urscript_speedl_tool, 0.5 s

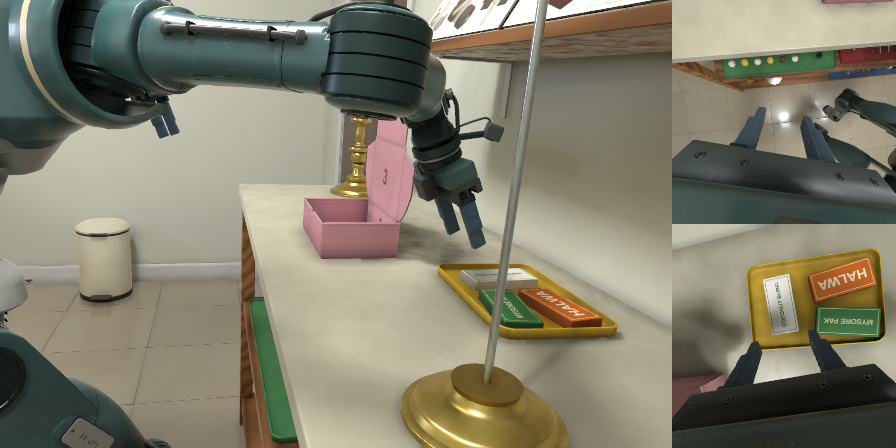R 208 205 774, 42 90 12, 28 0 -96, 66. L -363 116 1164, 38 92 -2, -10 2 -100, 49. Base. Camera 1096, 1 25 97, 100 -6 0

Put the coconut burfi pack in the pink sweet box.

speedl(in_tool([0.055, -0.001, 0.048, -0.02, -0.04, 0.04]), a=5) # right
rq_move(103) # right
speedl(in_tool([0.000, 0.000, 0.000, 0.00, 0.00, 0.00]), a=5) # left
rq_move(140) # left
set_base([0.000, 0.000, 0.000])
